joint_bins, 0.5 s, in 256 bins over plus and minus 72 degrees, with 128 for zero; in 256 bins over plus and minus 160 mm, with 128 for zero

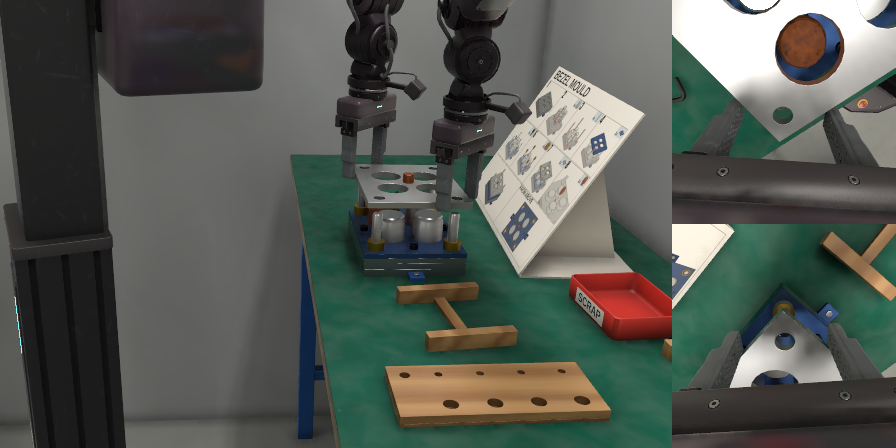R joints 95 19 -111 94 -71 3 48, 461 -59 124, -1 -1 -100, -90 -44 1, 76. L joints 99 35 -118 114 -67 -2 104, 399 133 124, -1 1 -100, -89 -45 1, 72. Torso joints 770. Base. Camera -186 -947 488, 42 84 -36, 90 -43 4

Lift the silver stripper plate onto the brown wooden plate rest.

128 128 128 129 128 128 128 163 128 128 128 128 128 128 128 160 128 128 128 128
